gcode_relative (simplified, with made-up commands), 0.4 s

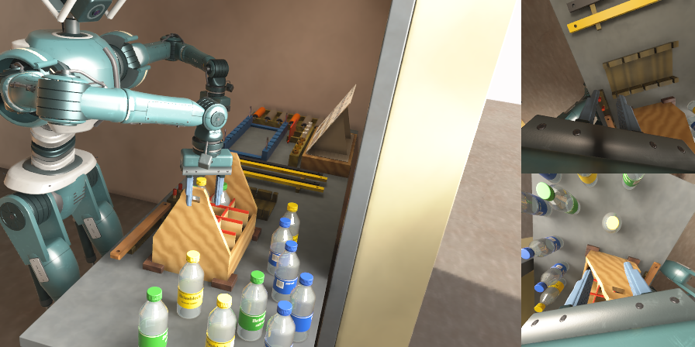R 492 -201 1026, 0 0 -100, -87 -50 0, 56. L 322 359 1006, 0 0 -100, 86 -51 0, 32. Base. Camera 801 -1150 1539, -17 90 -40, 96 24 12

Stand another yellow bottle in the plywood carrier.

T1 G91 G1 X8.4 Y-59.7 Z-51.1
